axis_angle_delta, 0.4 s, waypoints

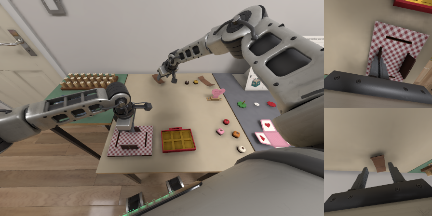R 682 -239 855, 55 12 -83, -21 98 0, 57. L 383 19 833, 1 1 -100, -94 33 0, 2. Base. Head -20 50. Camera 111 -26 1266, 60 -22 -77, -34 -94 0

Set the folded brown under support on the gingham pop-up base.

right position: 0.1 -0.1 0.0; rotation: 0.15 0.00 0.99 0.9
left position: -0.1 0.0 -1.2; rotation: 0.96 0.08 -0.25 0.3; gripper: 1.8
base: 0.0 0.0 0.0
head: 0.2 0.0
